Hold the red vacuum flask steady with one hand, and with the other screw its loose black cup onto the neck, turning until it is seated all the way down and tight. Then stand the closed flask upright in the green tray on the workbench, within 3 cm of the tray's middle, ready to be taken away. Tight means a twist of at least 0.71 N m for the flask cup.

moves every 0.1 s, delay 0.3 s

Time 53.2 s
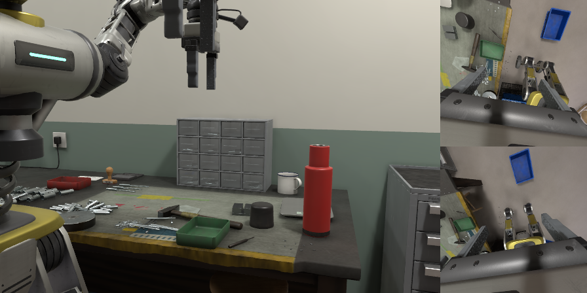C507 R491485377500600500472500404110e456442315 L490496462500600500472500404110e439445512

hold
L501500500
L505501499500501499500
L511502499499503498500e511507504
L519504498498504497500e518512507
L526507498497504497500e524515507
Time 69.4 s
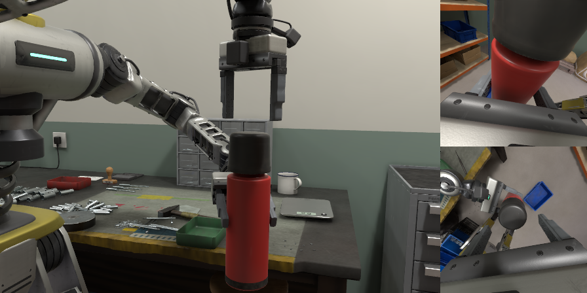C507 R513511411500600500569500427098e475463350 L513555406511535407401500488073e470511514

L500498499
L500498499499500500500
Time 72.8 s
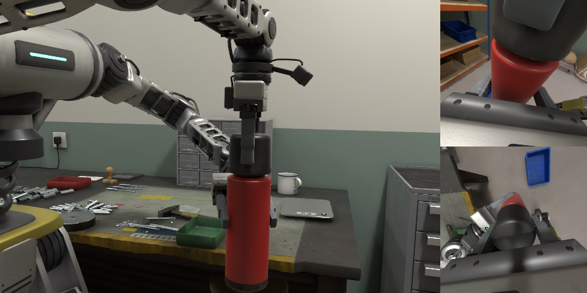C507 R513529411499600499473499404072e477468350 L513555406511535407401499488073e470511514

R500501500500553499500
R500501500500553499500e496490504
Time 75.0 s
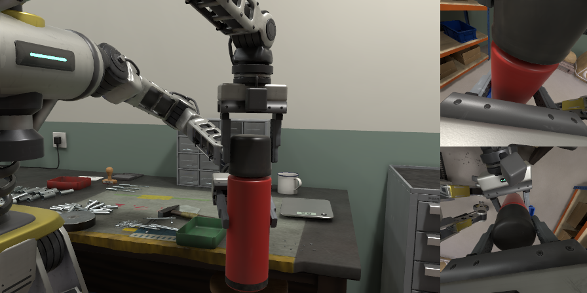C507 R513529411499600499600501505072e472456355 L514555406511535407401499488073e470511514

R500501500500499499520
hold
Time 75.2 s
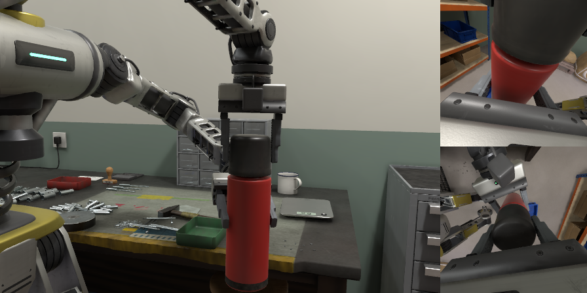C507 R513529411499600499600501497072e472456356 L514555406511535407401499488073e470511514

R499501500500500500500
R499500500
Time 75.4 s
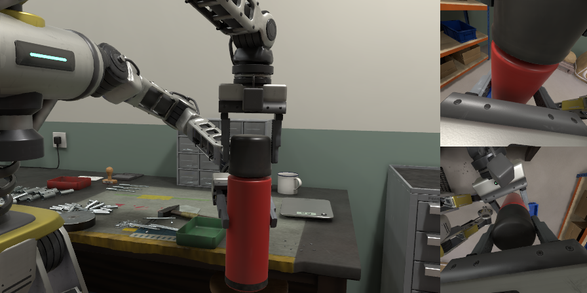C507 R513529411499600499600501497072e472456356 L514555406511535407401499488073e470511514

R499500500500495500500
R500499500500479500500
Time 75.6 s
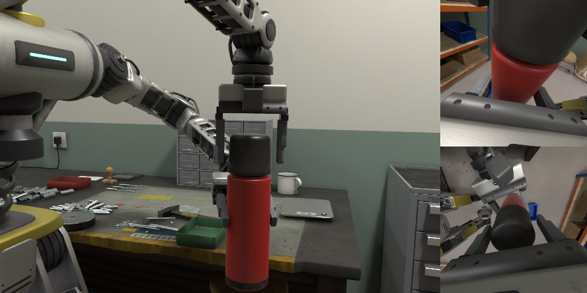C507 R513530411500600499600500497092e472456356 L513555406511534407401500488073e470511514

R500498500501464501500
R500498499501458501500
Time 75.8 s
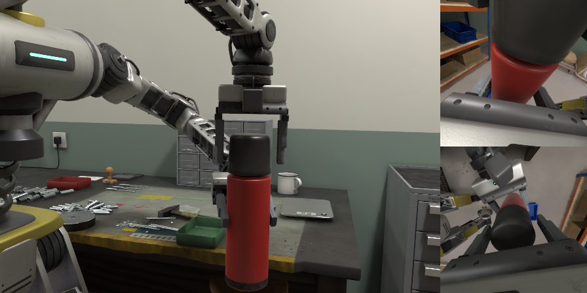C507 R513530411499600499600501497092e472456356 L513555406511534407401500488073e470511514

R500499500501457500500
R499500500500457500500
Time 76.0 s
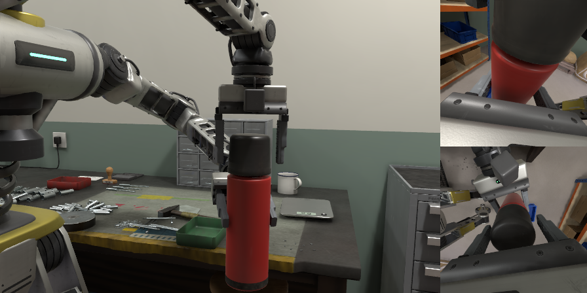C507 R513530411500600499599501511092e472457355 L513555406511534407401500488073e470511514

R499500500500461500500
R500500500500477500500
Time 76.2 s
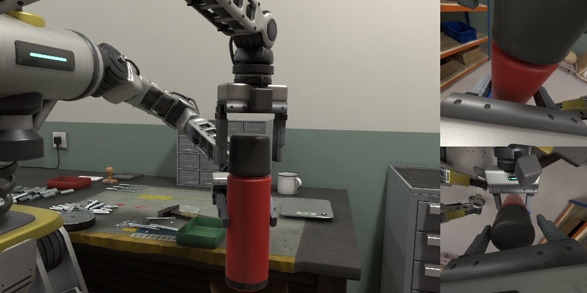C507 R513529411499600499591501542092e473458354 L514555406511534407401500488073e470511514

hold
hold
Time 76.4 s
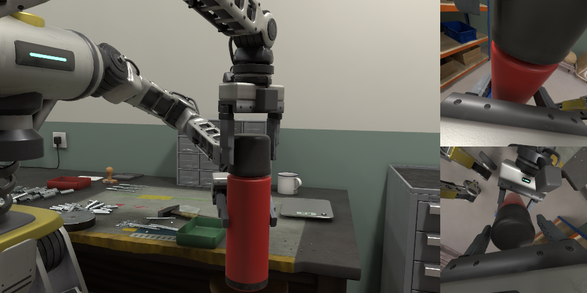C507 R513529411499600499567501574092e474461352 L514555406511534407401500488073e470511514

R499499500500500500460
R499499500500500500460
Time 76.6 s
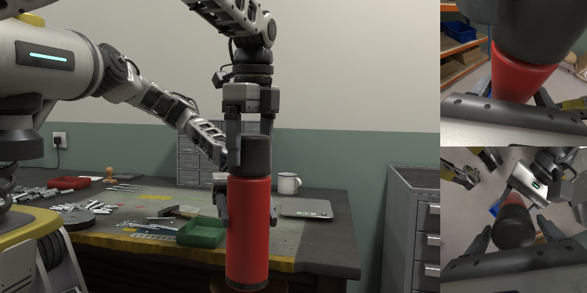C507 R513529411499600499558501582092e474461352 L514555406511534407401500488073e470511514

R500500500500500500460
R500500500500500500490
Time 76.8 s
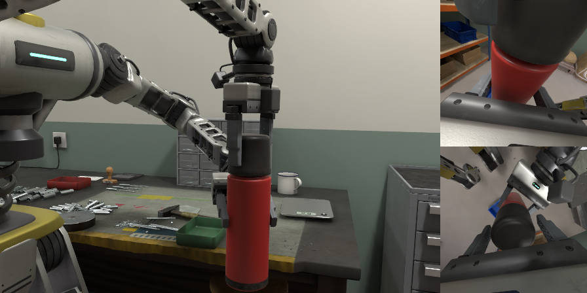C507 R513529411499600499557501582092e474461352 L514555406511534407401500488073e470511514

R500500500500501500490
R499500500500514500490
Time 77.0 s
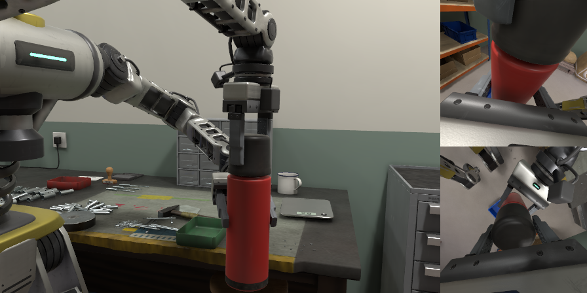C507 R513529411499600499557501582072e474461352 L514555406511534407401500488073e470511514

R499500500500534500500
R500500500500541500500
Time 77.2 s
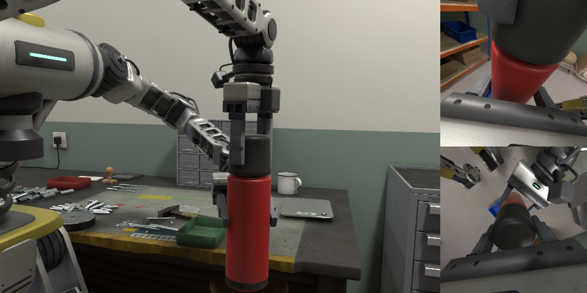C507 R513529411499600499557501582072e474461352 L514555406511534407401500488073e470511514

R500500500500537500500
R500500500500532500500
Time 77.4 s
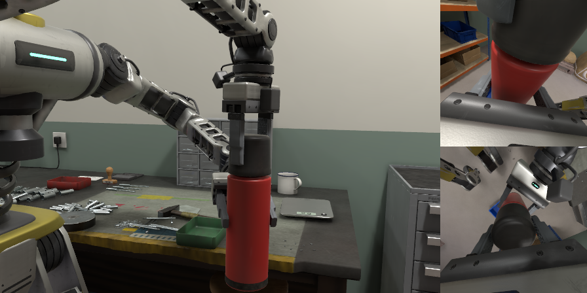C507 R513529411499600499564501577072e474461353 L513555406511535407401499488073e470511514

R500500500499528499500
R500500500499524499500
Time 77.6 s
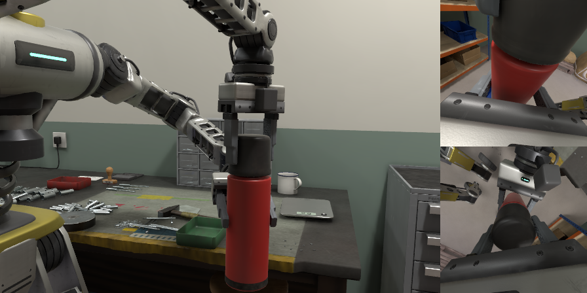C507 R513529411498600499587502549072e473459354 L513555406510535407401499489072e470511514

R501500500500521500500
R501500499500515500500
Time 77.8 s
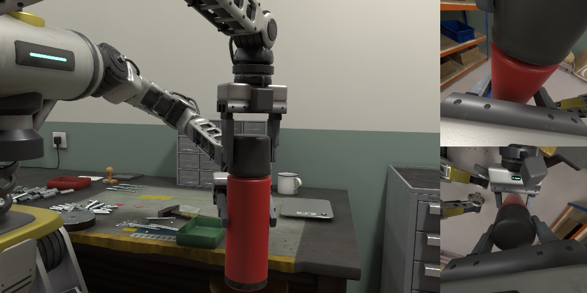C507 R513529411498600499594502534072e473458354 L513555406508535407400499491073e470511513

R501500499500509500500
hold
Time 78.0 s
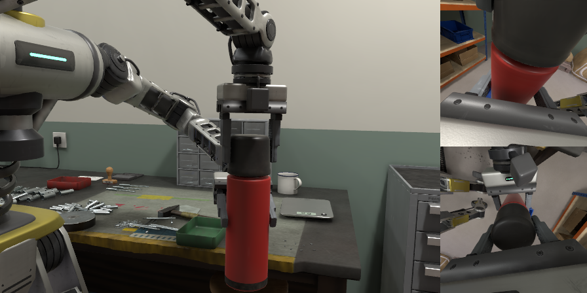C507 R513529411499600499598501519072e473457355 L513555406507534406400499492073e470511513

hold
R501500499499503500539
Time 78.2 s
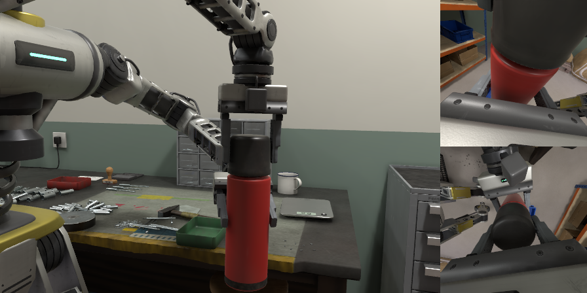C507 R513530411499600500599502510071e472457355 L513555406507534406400499492074e470512513

hold
hold
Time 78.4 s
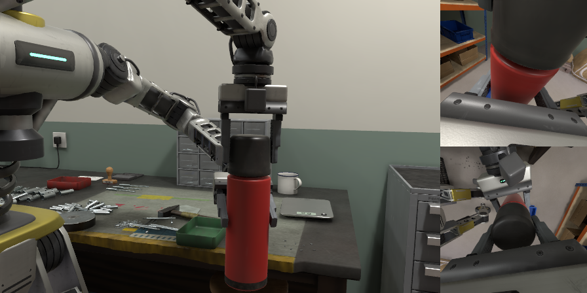C507 R513530411498600500600501508071e472457355 L513555406508534406400499491074e470512513

hold
R499497500
